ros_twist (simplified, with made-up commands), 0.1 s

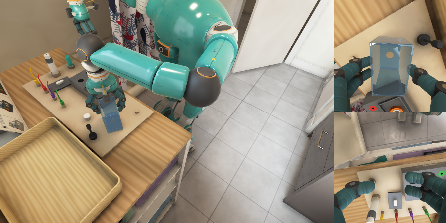R 415 -226 1004, 0 0 -100, -12 99 0, 44, tips 0 -32 129, 12 30 130, -12 30 131. L 512 134 936, 0 0 -100, 95 -31 0, 55, tips 0 37 146, 12 -36 147, -12 -36 147. Base. Camera 646 604 1451, -43 -49 -76, -78 62 4

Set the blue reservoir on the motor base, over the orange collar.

right_twist: {linear: {x: 0.000, y: 0.000, z: 0.000}, angular: {x: 0.00, y: 0.00, z: 0.00}}
right_gripper: {position: 0.044}
right_thumb: {thumb_x: 0.000, thumb_y: 0.000, thumb_z: 0.000}
right_index: {index_x: 0.000, index_y: 0.000, index_z: 0.000}
right_middle: {middle_x: 0.000, middle_y: 0.000, middle_z: 0.000}
left_twist: {linear: {x: 0.000, y: 0.000, z: 0.000}, angular: {x: 0.00, y: 0.00, z: 0.00}}
left_gripper: {position: 0.040}
left_thumb: {thumb_x: 0.000, thumb_y: -0.061, thumb_z: -0.018}
left_index: {index_x: 0.000, index_y: 0.045, index_z: -0.010}
left_middle: {middle_x: 0.000, middle_y: 0.045, middle_z: -0.010}
cmd_vel: {linear: {x: 0.000, y: 0.000}, angular: {z: 0.00}}
